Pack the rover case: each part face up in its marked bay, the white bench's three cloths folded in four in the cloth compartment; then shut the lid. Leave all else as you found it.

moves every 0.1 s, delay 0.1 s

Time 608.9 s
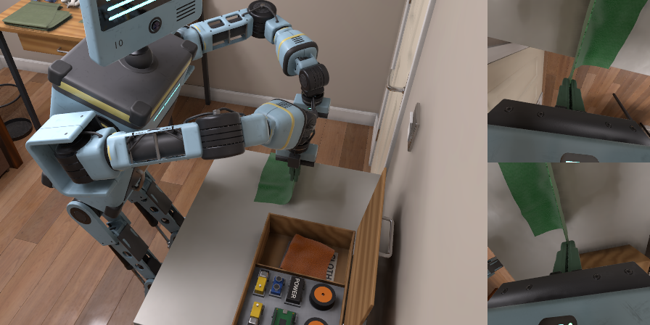C543 R534741485500600500596500471002e485656434 L552743543503600509404500529002e512672603

R507505498 L507505498
R504503499 L504502499
L502501500
hold
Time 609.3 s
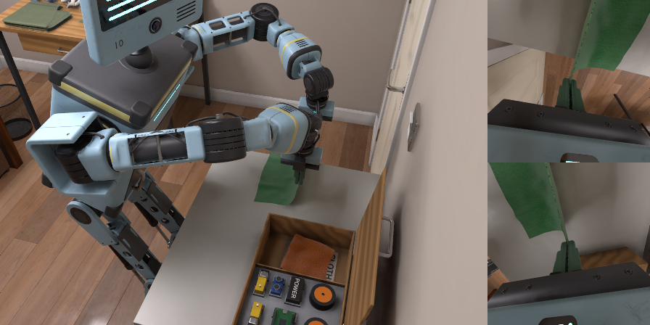C543 R537743484500600500596500471002e486659435 L555745542503600509404500529002e514673601

hold
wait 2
R501500500
R502500501 L501499501
R502500503 L502499502
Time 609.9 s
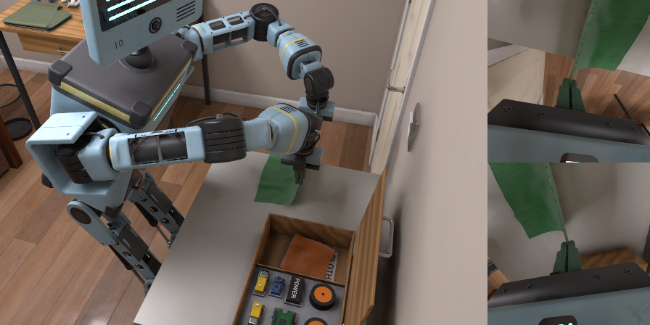C543 R538743484500600500596500471002e486659435 L555745542503600509404500529002e514673601

R503499504 L503500504
R503499504500499499500 L503500504
R503499505 L503499504500500501500
R503499505e502508502 L503499504
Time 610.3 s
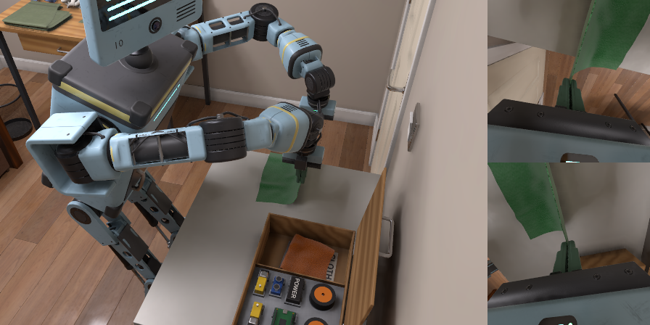C543 R539743486501600500596499471002e486660437 L556745544503600509404500529002e513673602

R503500504e502510500 L503499503
R503500502 L502500502
L501500502
L501500501
